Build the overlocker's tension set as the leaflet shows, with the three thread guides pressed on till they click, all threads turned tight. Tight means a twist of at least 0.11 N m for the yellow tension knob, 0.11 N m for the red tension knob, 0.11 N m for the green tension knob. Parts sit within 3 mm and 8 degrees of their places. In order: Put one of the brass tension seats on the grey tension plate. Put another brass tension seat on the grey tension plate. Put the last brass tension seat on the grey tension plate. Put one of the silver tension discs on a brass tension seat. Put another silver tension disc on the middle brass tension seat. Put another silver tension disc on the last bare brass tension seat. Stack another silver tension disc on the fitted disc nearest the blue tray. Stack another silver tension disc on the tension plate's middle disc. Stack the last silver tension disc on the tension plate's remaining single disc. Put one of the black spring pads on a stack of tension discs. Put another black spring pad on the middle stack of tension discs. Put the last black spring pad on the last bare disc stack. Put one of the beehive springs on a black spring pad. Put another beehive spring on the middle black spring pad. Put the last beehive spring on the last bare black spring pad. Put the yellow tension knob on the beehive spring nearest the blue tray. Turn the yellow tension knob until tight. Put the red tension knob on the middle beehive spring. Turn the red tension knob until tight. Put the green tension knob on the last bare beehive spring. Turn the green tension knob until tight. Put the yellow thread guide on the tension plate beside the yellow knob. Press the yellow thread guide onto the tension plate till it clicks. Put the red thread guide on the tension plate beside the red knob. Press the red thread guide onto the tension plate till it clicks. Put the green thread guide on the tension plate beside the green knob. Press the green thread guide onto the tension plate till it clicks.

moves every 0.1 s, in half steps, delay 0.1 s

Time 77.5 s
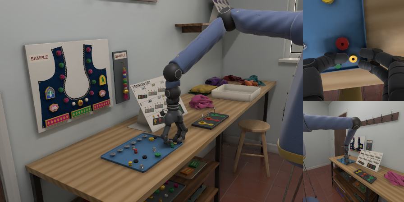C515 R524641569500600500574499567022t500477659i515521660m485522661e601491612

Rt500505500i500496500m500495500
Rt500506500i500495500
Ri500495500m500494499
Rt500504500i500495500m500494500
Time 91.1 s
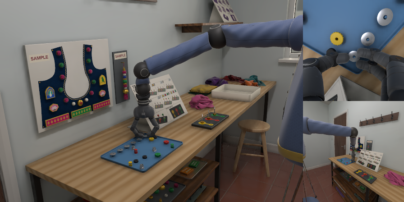C515 R487640592500600500400500507014t500480660i515517661m485517661e586512605

R500496498m500499499
R500486498t500503499i500497499m500497499
R500472496
R502460498500498500500
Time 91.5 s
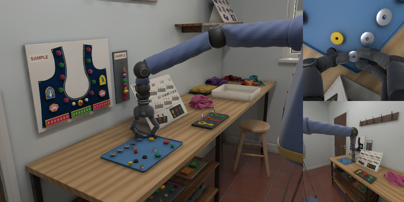C515 R487638592500600500400500507014t500479659i515516660m485516660e587512605

R508450501500494500500
R521442508500490500500
R541440517500486500500e536462521
R564450531500480500500e560462533
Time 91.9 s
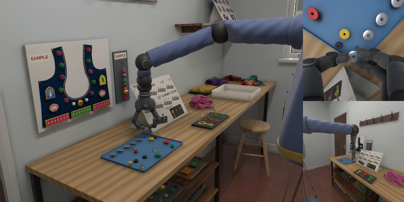C515 R491628594500600500400500502014t500479659i515516660m485516660e590506607

R583464539500474500500e573470538
R593478544500470498500e581474539
R595488546498466498500e579482535
R595496546498464498500e582488533
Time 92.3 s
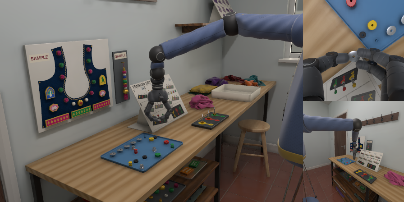C515 R509621603499600501402499481014t500479659i515516660m485516660e607497616

R593496544500464498500
R595498544500464498500
R593498544500464500500
R593496546500464500500e589490521
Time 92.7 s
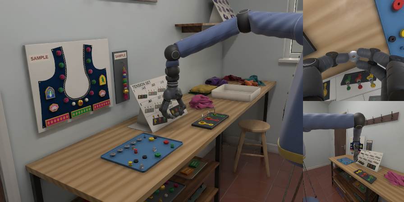C515 R527621612500600500409500458014t500479659i515516660m485516660e627494623

R595496546500464498500e581486515
R595496544500466498500e585492513
R595496544500470498500e585498511
R591496544500472498500e584500509
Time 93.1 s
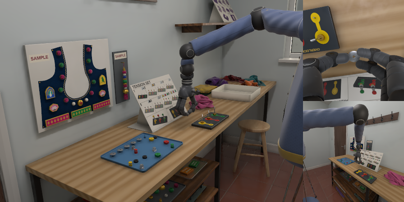C515 R550621624500600500426500433014t500479659i515516660m485516660e647492627

R585498539500476500500e578500504
R573500534500482500500e566506503
R556500527500488498500e550508502
R539504517500492498500e528506500
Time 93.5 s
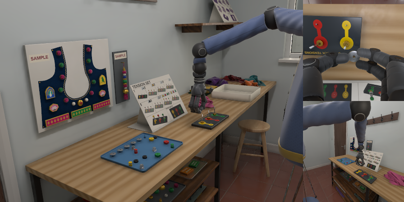C515 R568621633499600500439499421014t500479659i515516660m485516660e666491628

R525506510
R512500503
hold
R500498498
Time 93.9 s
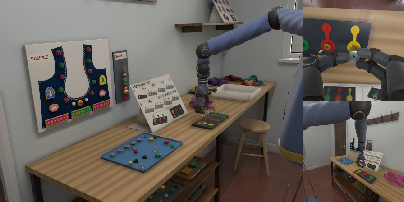C515 R573623635500600500441500420014t500479659i515516660m485516660e671492628

hold
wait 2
R498502496
R496508496
R498508498
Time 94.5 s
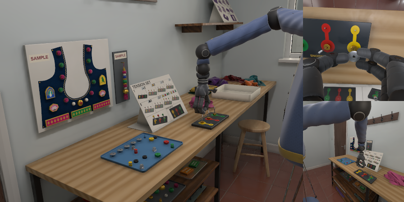C515 R572624635500600500440500420014t500479659i515516660m485516660e670492628

R498506498
R500506496
R500506496
R500512498
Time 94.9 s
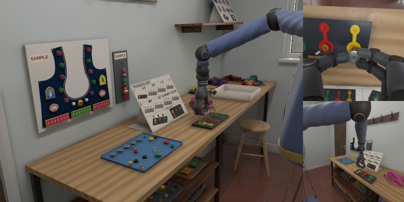C515 R572626635500600500440500420014t500479659i515516660m485516660e669493628

R500520498
R500526496
R500530496
R500526498e500536504
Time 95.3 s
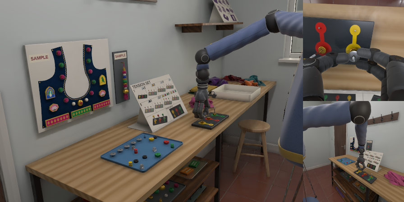C515 R572632635500600500440500420014t500479659i515516660m485516660e668496629

R500522498e504538502
R500516498
R500510496
hold
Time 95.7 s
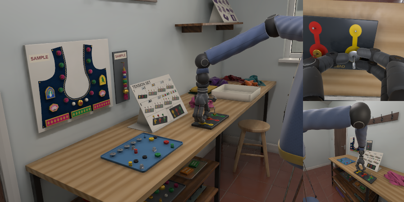C515 R572637635500600500440500420014t500479659i515516660m485516660e668502629

hold
hold
Rt500501500i500499500m500499500
Rt500500501i500499500m500499500
Rt500498500i500502500m500502500
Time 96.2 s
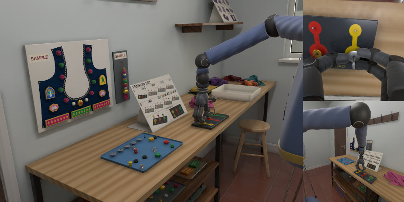C515 R572637635500600500440500420014t500479659i515516660m485516660e668502629

Rt500497500i500503500m500503500
Rt500495500i500505500m500505500
Rt500494500i500508500m500508500
R500496498t500497500i500506500m500506500
